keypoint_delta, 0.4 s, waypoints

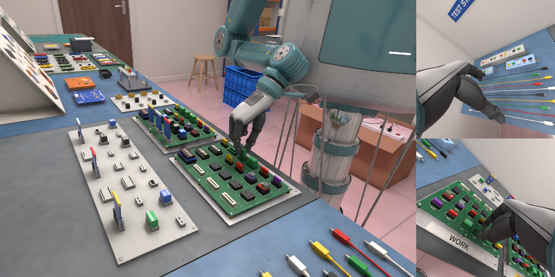R 98 313 552, -4 100 -2, -88 -5 -48, 1, tips 16 35 125, 16 56 125, 6 45 63. L 304 49 205, 0 100 0, 40 0 92, 96, tips 15 12 123, 21 -106 124, 4 -106 125. Base. Camera 356, 3 47 88, 100 -5 0

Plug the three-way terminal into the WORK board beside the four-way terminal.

R498502499500500501508501505t502513496i502487495m500500500 B500500500
